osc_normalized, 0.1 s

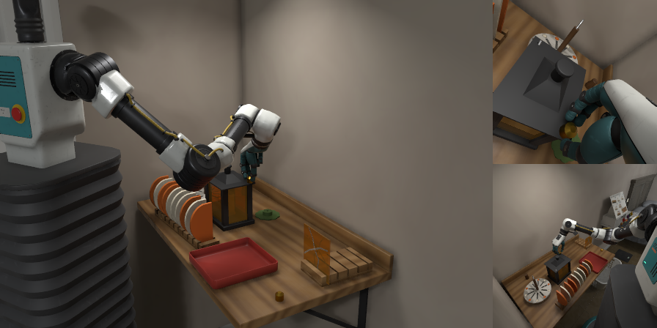R 461 -376 174, 0 -1 -100, 63 77 -1, 23, tips 15 27 124, 24 66 126, 6 66 125, -10 40 66, -21 39 59. Base. Camera -804 -1035 666, 84 45 -30, 47 -88 -1

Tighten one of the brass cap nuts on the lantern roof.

[0.000, 0.000, 0.000, 0.003, 0.002, 0.181, 0.52, 0.000, 0.000, 0.000, 0.000, 0.000, 0.000, 0.000, 0.000, 0.000, 0.000, 0.000, 0.000, 0.000, 0.000, 0.000, 0.000, 0.000, 0.000]
